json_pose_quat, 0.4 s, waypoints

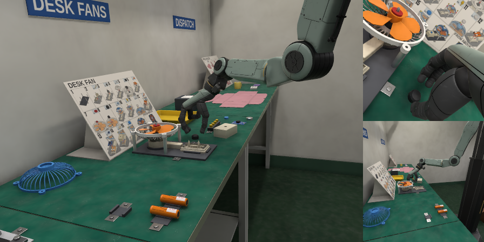R 555 -258 840, 0 0 -100, 100 1 0, 42, tips 20 26 149, 31 87 150, 8 87 149, -13 48 80. Base. Camera 180 750 1156, 38 -89 -25, -92 -38 -6
{"arm": {"position": [0.555, -0.258, 0.840], "rotation": [0.001, -0.705, -0.709, 0.000], "gripper": 0.042, "thumb": [0.020, 0.026, 0.149], "index": [0.031, 0.087, 0.150], "middle": [0.008, 0.087, 0.149], "ring": [-0.013, 0.048, 0.080]}, "base": [0.000, 0.000, 0.000]}

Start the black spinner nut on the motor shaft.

{"arm": {"position": [0.555, -0.257, 0.818], "rotation": [0.000, -0.705, -0.709, 0.000], "index": [0.031, 0.086, 0.150], "ring": [-0.013, 0.048, 0.079]}}
